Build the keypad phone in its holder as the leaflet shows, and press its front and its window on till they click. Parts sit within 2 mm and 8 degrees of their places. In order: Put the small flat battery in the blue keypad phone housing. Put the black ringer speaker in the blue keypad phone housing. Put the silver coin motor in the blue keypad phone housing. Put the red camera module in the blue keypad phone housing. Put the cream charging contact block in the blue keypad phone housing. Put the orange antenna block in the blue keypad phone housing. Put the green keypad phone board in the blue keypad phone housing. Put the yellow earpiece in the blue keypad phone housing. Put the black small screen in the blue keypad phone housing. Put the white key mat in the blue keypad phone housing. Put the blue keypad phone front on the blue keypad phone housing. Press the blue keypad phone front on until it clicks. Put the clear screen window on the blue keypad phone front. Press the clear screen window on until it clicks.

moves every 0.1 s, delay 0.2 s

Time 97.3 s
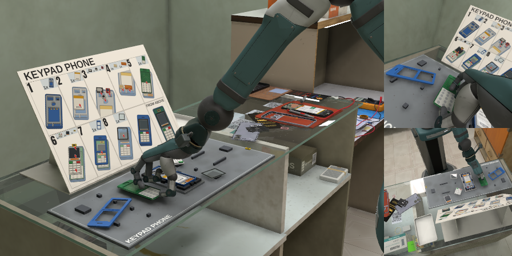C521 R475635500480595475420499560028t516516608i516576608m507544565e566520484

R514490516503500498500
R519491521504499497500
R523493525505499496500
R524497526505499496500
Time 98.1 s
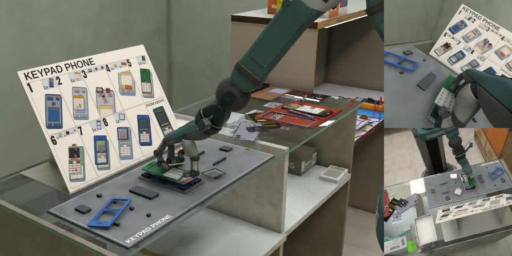C521 R489630515487598485419499559028t516516608i516576608m507544565e576515487

hold
hold
hold
hold
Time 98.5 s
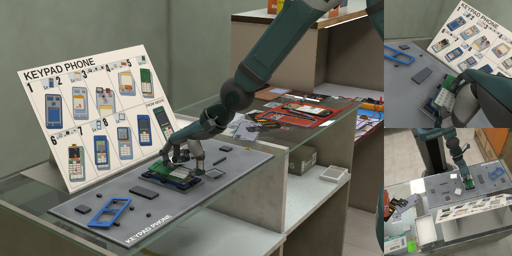C521 R491631518489598486419499559028t516516608i516576608m507544565e577514488

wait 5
R500501500
R500503501
R500505501501500501500
R500506501
R500507500
R500506500
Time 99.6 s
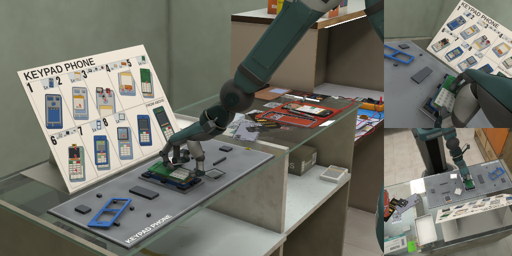C521 R491632518488598486419498559028t516516608i516576608m507544565e576515488

hold
R501501499
hold
R500501499
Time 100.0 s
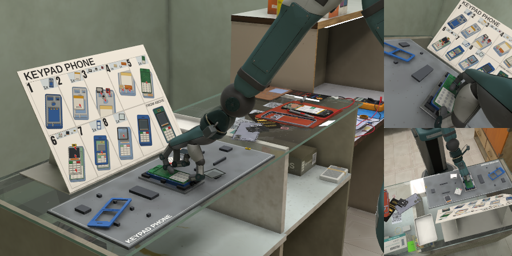C521 R491634518488598487419498559028t516516607i516576608m507544565e575516489

hold
R499501499
R499501500500500500500
hold
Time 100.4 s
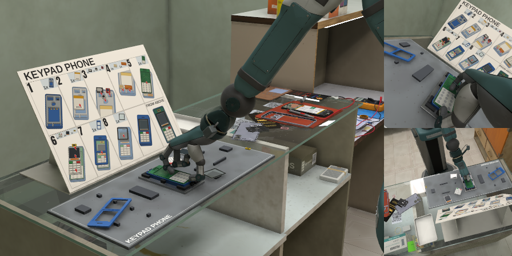C521 R491634517488598487419498559028t516517607i516576608m507544565e575516489

hold
R500500500
hold
hold
hold
